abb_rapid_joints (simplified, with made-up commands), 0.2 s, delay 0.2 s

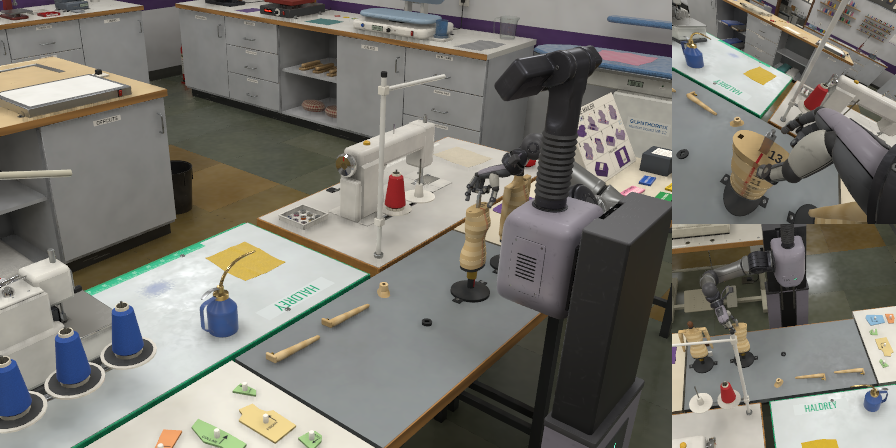R joints 147 118 57 123 93 77 -157, 380 -313 1035, 1 45 -89, 100 -3 -1, 36, tips 13 6 104, 13 73 106, 5 37 62, -8 34 55. Torso joints 779. Base. Camera -482 1240 1795, 60 -68 -43, -75 -66 0
MoveAbsJ [147.3,118.0,56.5,123.1,93.4,77.0,-156.7], v10, fine, tool0;
g_MoveTo 36.5;
Set_thumb [12.7,5.5,104.4];
Set_index [12.8,72.5,105.5];
Set_middle [5.4,36.6,62.1];
Set_ring [-8.4,33.7,55.4];
Set_torso [779.3];
Set_base [0.0,0.0,0.0];

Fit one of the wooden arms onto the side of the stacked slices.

MoveAbsJ [149.1,103.2,49.0,117.8,91.1,67.1,-145.6], v300, fine, tool0;
g_MoveTo 31.2;
Set_thumb [12.7,11.5,104.4];
Set_index [12.7,67.5,105.5];
Set_middle [5.4,36.9,61.5];
Set_ring [-8.5,33.8,54.9];
Set_base [-0.1,-0.1,0.0];
